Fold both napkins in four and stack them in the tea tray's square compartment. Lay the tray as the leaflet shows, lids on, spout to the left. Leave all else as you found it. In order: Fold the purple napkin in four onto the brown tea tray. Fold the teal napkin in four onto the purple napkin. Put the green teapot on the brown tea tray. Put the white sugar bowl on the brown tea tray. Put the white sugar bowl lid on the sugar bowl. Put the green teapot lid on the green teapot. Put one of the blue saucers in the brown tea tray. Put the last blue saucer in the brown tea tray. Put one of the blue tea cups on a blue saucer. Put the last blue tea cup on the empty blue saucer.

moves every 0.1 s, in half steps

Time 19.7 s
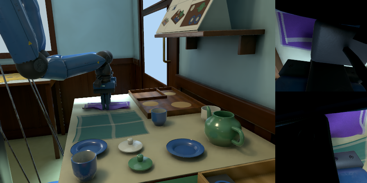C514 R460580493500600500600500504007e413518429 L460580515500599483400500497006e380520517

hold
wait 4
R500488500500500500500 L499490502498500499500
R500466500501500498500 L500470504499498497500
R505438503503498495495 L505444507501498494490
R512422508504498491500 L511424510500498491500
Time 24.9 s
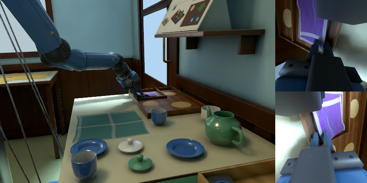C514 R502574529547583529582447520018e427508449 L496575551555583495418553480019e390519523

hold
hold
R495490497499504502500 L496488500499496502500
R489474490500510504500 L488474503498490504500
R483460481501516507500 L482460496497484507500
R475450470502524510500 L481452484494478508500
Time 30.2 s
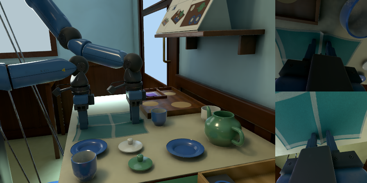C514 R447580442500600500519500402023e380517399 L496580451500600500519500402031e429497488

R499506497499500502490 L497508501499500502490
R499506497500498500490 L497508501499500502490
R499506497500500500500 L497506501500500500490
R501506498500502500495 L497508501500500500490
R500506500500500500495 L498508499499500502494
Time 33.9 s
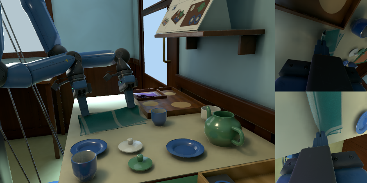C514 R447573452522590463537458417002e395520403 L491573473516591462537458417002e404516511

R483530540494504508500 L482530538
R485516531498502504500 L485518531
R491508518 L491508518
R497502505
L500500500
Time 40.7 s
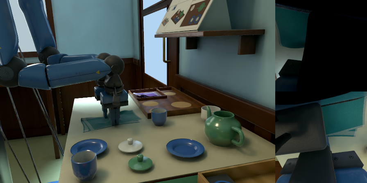C514 R476580446494599516593500537003e403520413 L467580467500600500407500463016e397517505

L499506502502500501492
L499506502502500501492
L499506502500498500495
L499506502500498500495
hold
hold
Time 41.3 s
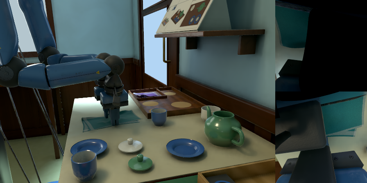C514 R476580446494598517593500537003e403520413 L467580467500600500407500463009e397517505

R498488499500498500500 L499488502
R500468500499498497500 L501468503501500498500
R505442503501500494500 L504444506503500495500
R506422510504502491500 L507422512503500493500
R515416525506502487500 L516414530503502488500
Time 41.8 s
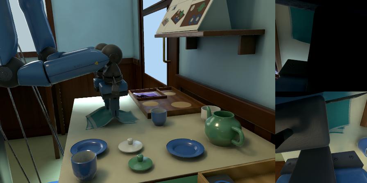C514 R477568447498598518593495537003e402520412 L468568468504600502407504463003e396517505

R524418543505504485500 L526418546505504485500
R533424560506504483500 L537426562509506482500
R537434571507506481500 L544434575510506480500
R541444580508506479500 L547442581508506479500
R544452584510504480500 L550452584508506479500
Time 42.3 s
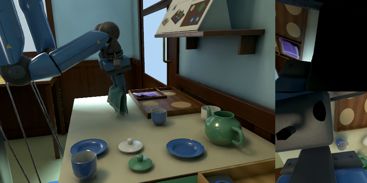C514 R485548464516596523592477532003e409520416 L478548486521597507408522469003e395518509

R547464587510504480500 L552464590507504481500
R547476592509504482500 L553476592507504481500
R550488593511502483500 L554486595507504481500
R552494594511500483500 L554496595507504481500
R550498593511500483500 L554500595504502482500
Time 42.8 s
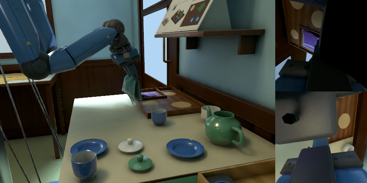C514 R499543489532590531587459527003e419517426 L493543511538592511412540474003e396518514

R550500593510500485500 L552500594504502482500
R550502593510502485500 L552500594507504481500
R550500593511502483500 L553500592506504483500
R548500592511500483500 L555500593504502482500
R550500593511500483500 L555500593505502480500
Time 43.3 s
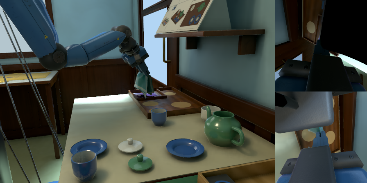C514 R512543515545581538580445522003e429511439 L507543537553584513419554479003e400517520

R554500591511500483500 L556500591505502480500
R559500584510500480500 L562500588505502480500
R575500570511498477500 L577500571507502477500
R587502549512496475500 L589502550507502472500
R583508527511496477500 L584506529506500474500
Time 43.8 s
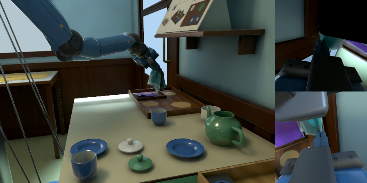C514 R531543536559567546568428517003e440500453 L527543559569570516432571484003e410513527

R565518514510496480500 L564516515506500478500
R534536503 L533536505
R503554495 L501552498
R466554488496502505500 L463552489497498505500
R435544482492506512500 L435542482497498512500
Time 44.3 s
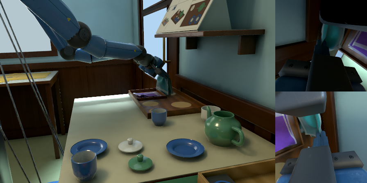C514 R537553538562561549563424516003e445495455 L532553560574565518437576485003e412512527

R414538476489508517500 L415536479496500518500
R401538474486508520500 L402538477494500522500
R401542474486508520500 L400542476495500524500
R407548477486508520500 L407546477495500524500
R425548481487506518500 L425546481495500520500
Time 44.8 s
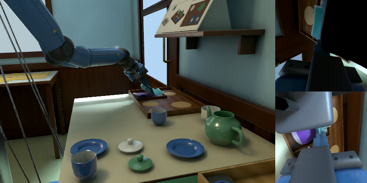C514 R511564531554576536576438519003e430507449 L507564554560579515423562482003e395518523

R443544485488506516500 L442542487496500518500
R459536489491504514500 L458534491496500513500
R472526493494502508500 L472524493497500510500
R487512496497502505500 L485514495
hold
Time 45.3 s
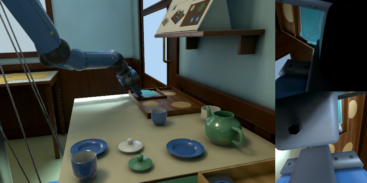C514 R501573529547584529582447520003e427508449 L496572552551585512417552480003e390519521

R500500500
R500500500
R500498500 L502496501
R508486502502498496500 L510484503501500498500
R520470505503498493500 L520470505501500494500
R536450509507496490500 L534452508502500487500
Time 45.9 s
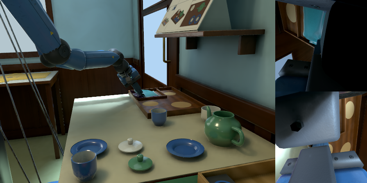C514 R503569529548582530581445520003e427508448 L498569552553584513418554481003e391519521

R548436510511494487500 L548436510503500484500
R560428514511494486500 L562428514504500482500
R565428516512494484500 L566430514504500482500
R559438515511494486500 L560440514505500485500
R550450511509496486500 L549452513504500487500
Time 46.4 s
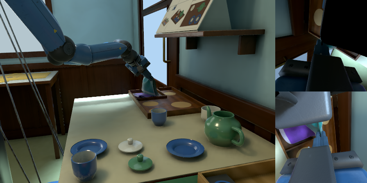C514 R519551533556571542572433518003e433505449 L514552556565574516428567483003e400517524

R534466508505496489500 L536464509503500490500
R528474507504498491500 L528474507502500492500
R540476508506498492500 L539476510503500490500
R556476512507496490500 L556476514502500487500
R572484517505496489500 L570484516502500487500
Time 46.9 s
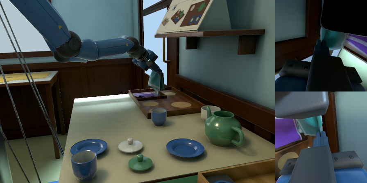C514 R530543536561563547565426516003e439501451 L526544559572567517435574484003e407514526

R575494519505496489500 L575494519503500490500
R560498514 L562498514503500493500
R539498508502498496500 L539498508503500495500
R516496503502500496500 L516498503
hold
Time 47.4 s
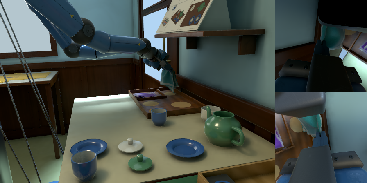C514 R545543540564558550560421515003e449491457 L540543562576562518439578486003e418509529

hold
hold
hold
hold
R500500500
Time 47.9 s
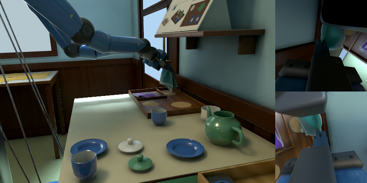C514 R544543539564558550560421515003e449491457 L540543562576562518439578486003e418509529

hold
hold
hold
hold
hold
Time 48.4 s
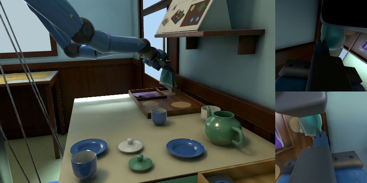C514 R544543539564558550560421515003e449491457 L540543562576562518439578486003e418509529

hold
hold
hold
hold
hold
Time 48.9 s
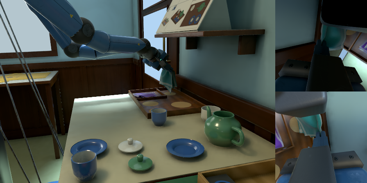C514 R544543539564558550560421515003e449491457 L540543562576562518439578486003e418509529

hold
hold
hold
R501516498 L500516500
R499534497 L499534497
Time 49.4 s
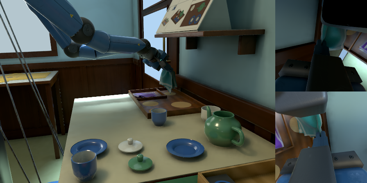C514 R544544539564558550560421515003e450490458 L540544562576562518439578486003e418509529

R495546496 L495548496
R490552493499500502500 L487552494499500502500
R468542489497502505500 L467542491498500504500
R444526486495504506500 L445526485499500506500
R423520480494504508500 L425518481497500510500
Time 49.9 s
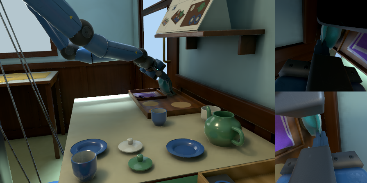C514 R538556537563562548563424516003e446494456 L533556560574565518437576485003e412512527

R415518479493506510500 L415518479497500512500
R415524479491508514500 L415524479497500514500
R421530479489506513500 L420530481497500516500
R425538481489506514500 L426536484496500518500
R430540484489506517500 L427540485496500518500
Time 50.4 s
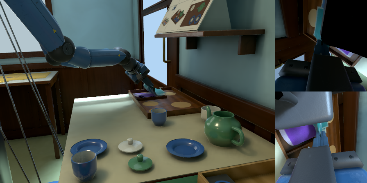C514 R515563531557572538572433518003e431507448 L510563554564575515427566483003e396518523

R440536486490506515500 L438536486497500516500
R450534489491504514500 L451532487497500514500
R462530491492504512500 L462528491497500512500
R472524493494504508500 L474524494497500510500
R487514496496502505500 L486514497
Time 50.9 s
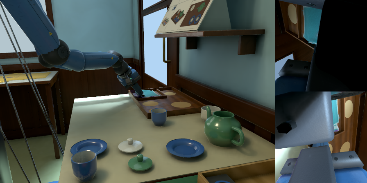C514 R502572528550581530580443519003e426509448 L498572551555583513419556481003e389519521

hold
R500500500 L500500500
hold
hold
R500498500500500500515 L500498500499500502515
hold
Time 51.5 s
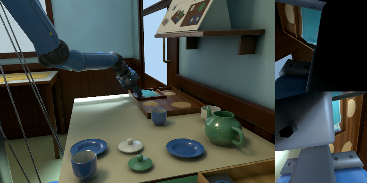C514 R502573528550582529581444520003e426508448 L497572551554583513419555481003e389519521

L500500500
hold
hold
hold
R498498499 L498496499
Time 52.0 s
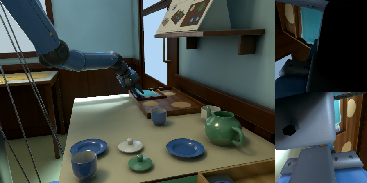C514 R502573528550582529581444520018e426508448 L497572551554584513419555481018e389519521

R495484497503504499500 L494482499
R488466492506510501500 L488466497
R486450478509516500500 L481452493
R488444461512522499500 L474448490
R496458431514526498500 L473460487
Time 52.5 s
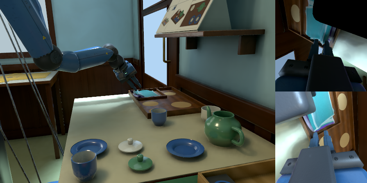C514 R499561521554579529582443504018e421512442 L492562549554583513419555481018e385520520

R505474407514526498500 L476478486
R511486394513526500500 L477490484
R513490391515526501500 L477494482
R514490389514526498500 L477496482
R512490388514526498500 L476494482
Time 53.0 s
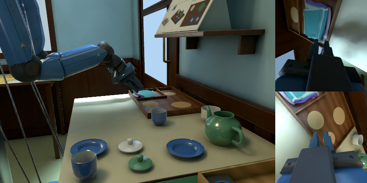C514 R502558492561575525579444476018e411519423 L486559544553584513419555481018e378520517

R511490390513526500500 L475494483
R511490390513526500500 L477494484
R513490391514528498500 L477494482
R514490389514528498540 L477494482500500500532
R511488390513528500540 L477494484
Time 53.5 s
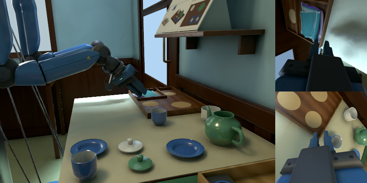C514 R506555461567572520570450449018e399520411 L479557540554583513419555481018e371520516

R511488390514528498540 L475496483
R511490390514528498540 L475494483
R510490387513530500540 L477494482
R512490388514530498537 L477494482
R512490388516530499500 L477494484
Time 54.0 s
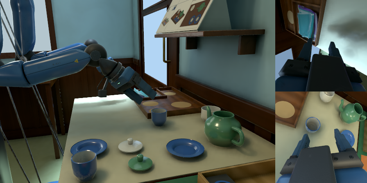C514 R509552431571569511552458425082e389520409 L473556535554583513419555481050e364519515

R511490390516530499500 L477494484
R511490390516530499500 L477494484
R512490388515532501500 L477494482
R512488388515532501500 L476496482
R510490387516532499500 L477496484
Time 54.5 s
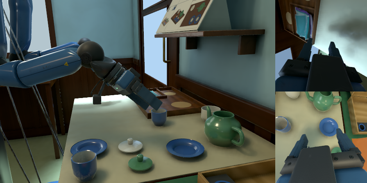C514 R512549400573568502528472408086e390520413 L466554530554583513419555481050e357518515

R510492387514532498500 L477494484
R509492393513530500500 L477494482
R510492402513528500500 L479494483
R509492422511522501500 L486496489
R506494447507514499500 L490498493
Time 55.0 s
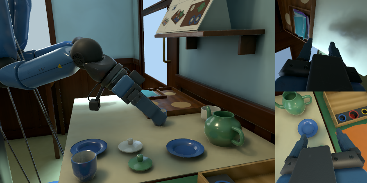C514 R514547375573568492504484401086e399520412 L461553526554583513419555481050e351517516

R501498474504508500500 L493500497
hold
R500498500
hold
hold
B500500507
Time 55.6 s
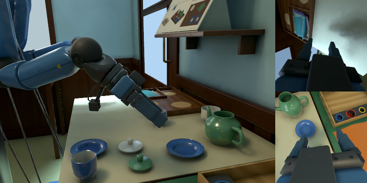C514 R514547373573568492502486401086e400520411 L460553526554583513419555481050e350517516

B500500520
B500500535
B499500547
B499500558
B499500566
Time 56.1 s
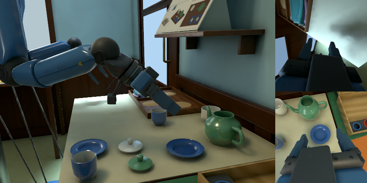C514 R525547395573568502516486402086e407520417 L449553539551583520422555469050e342517512

L500498500 B499500570
B499499571
B499499568
B499500561
B499500552
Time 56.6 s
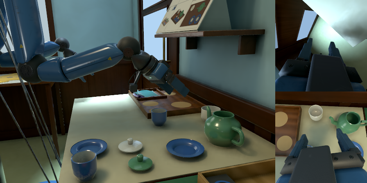C514 R536547436570568521541486410086e416520427 L426553557544583533433555451050e329517504

B500500540
B500500525
B500500511
hold
hold
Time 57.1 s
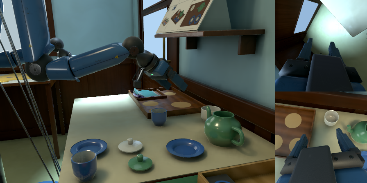C514 R537547451568568527548486414086e418520432 L418553561541583536437555445050e325517500

hold
hold
hold
R500504500 L500504500
R500518500e500518500 L500518500e500518500
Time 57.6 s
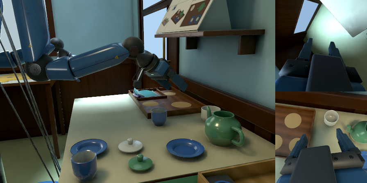C514 R537547451568568527548486414086e418520432 L418553561541583536437555445050e325517500

R500534500e500536500 L500534500e500536500
R500540500e500544500 L500538500e500544500
R500532500e500536500 L500532500e500536500
R500518500e500522500 L500520500e500522500
hold
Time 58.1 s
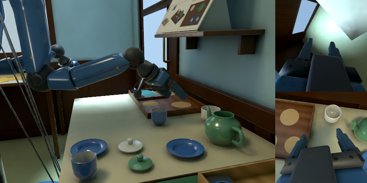C514 R537556451568568527548486413086e418529432 L418562561541583536437555445050e325526500

hold
hold
R500500500
hold
R503498495
R507496486502502501500
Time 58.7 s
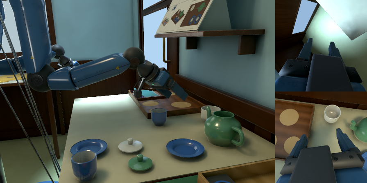C514 R538555450568568527548486413086e419529432 L418562561541583536437555445050e325525500

R510492474502504501500
R514490467502506501500
R520486450504508502500
R526482428505510503500
R530480415505510503500
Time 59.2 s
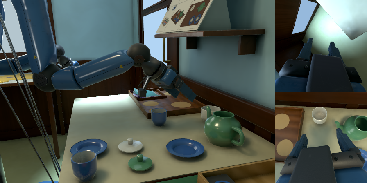C514 R543551436569568524542490410086e424529431 L418562561541583536437555445050e325525500

R533480409505510503500
R532482411505512503500
R532484416504512502500
R529488432503510504500
R523496453503508504500
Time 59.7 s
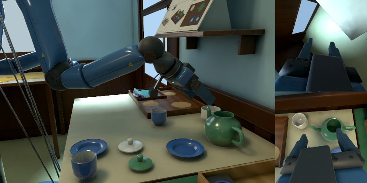C514 R552548414569569521533495406086e436527426 L418562561541583536437555445050e325525500

R521502466504508502500
R524504469504508502500
R529508472504510502500
R535516473504512502500
R532516480504508502500
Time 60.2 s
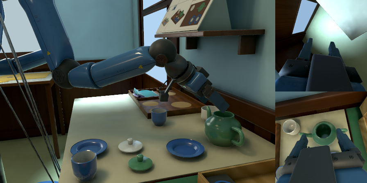C514 R560550406570570518525499403086e444525422 L418562561541583536437555445050e325525500

R522514491502504501500
R512508499
R504502502
hold
hold
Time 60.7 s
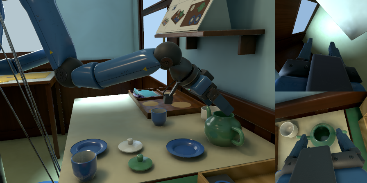C514 R562552406570570517524500403086e447524422 L418562561541583536437555445050e325525500

R506508501
R513516504
R519520507
R520520505500500500460
R516516503500500500460
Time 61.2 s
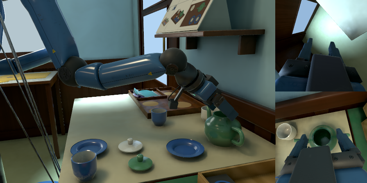C514 R566557407570570517524500403086e449523421 L418562561541583536437555445050e325525500

R513512504500500500460
R508508502
R502502501500500500460
R498504499500500500490
R498504499500500500490
R498504499500500500490
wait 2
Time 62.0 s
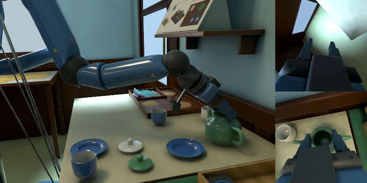C514 R568558407570569518524500403061e451522421 L418562561541583536437555445050e325525500

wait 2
R498492499
R499482502
R500466509
R497456521
R490446544
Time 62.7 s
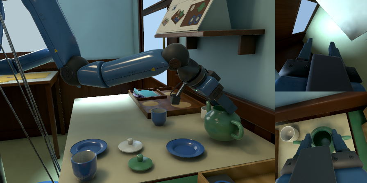C514 R567552409570570517524500403061e451523422 L418562561541583536437555445050e325526500

R485444568500498500500
R481450584
R481462593
R483474599501498498500
R484484601
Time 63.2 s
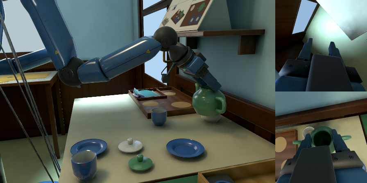C514 R563541432570570518525500403061e446525429 L418562561541583536437555445050e325525500

R482494602500498500500
R482500600
R484504601
R483508603501498498500
R484512601
